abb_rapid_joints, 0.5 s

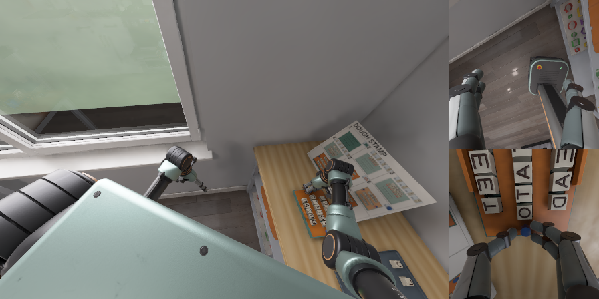R joints 28 5 58 4 -85 -122, 558 -277 42, 0 0 -100, -49 87 0, 21, tips 0 -20 145, 12 18 146, -12 18 146. L joints -17 17 122 17 -104 99, 322 291 114, 0 0 -100, 0 -100 0, 126, tips 0 75 145, 12 -74 147, -12 -74 147. Torso joints 853. Base. Camera 120 29 804, 54 23 -81, 39 -92 0
T_ROB_R: MoveAbsJ [27.6,4.5,57.8,4.1,-85.3,-121.9], vmax, fine, tool0;
T_ROB_R: g_MoveTo 21.0;
T_ROB_R: Set_thumb [0.0,-19.8,145.3];
T_ROB_R: Set_index [11.5,18.2,146.1];
T_ROB_R: Set_middle [-11.5,18.4,146.2];
T_ROB_L: MoveAbsJ [-16.8,17.3,122.2,17.2,-104.0,99.4], vmax, fine, tool0;
T_ROB_L: g_MoveTo 126.1;
T_ROB_L: Set_thumb [0.0,75.1,145.5];
T_ROB_L: Set_index [11.5,-74.1,146.5];
T_ROB_L: Set_middle [-11.5,-74.1,146.5];
Set_torso [852.5];
Set_base [0.0,0.0,0.0];

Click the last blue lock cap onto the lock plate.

T_ROB_R: MoveAbsJ [27.5,4.5,57.8,4.1,-85.3,-121.9], vmax, fine, tool0;
T_ROB_R: g_MoveTo 0.2;
T_ROB_R: Set_thumb [0.0,-3.1,140.3];
T_ROB_R: Set_index [11.5,5.8,142.9];
T_ROB_R: Set_middle [-11.5,6.0,143.3];
Set_base [-0.1,0.0,0.0];
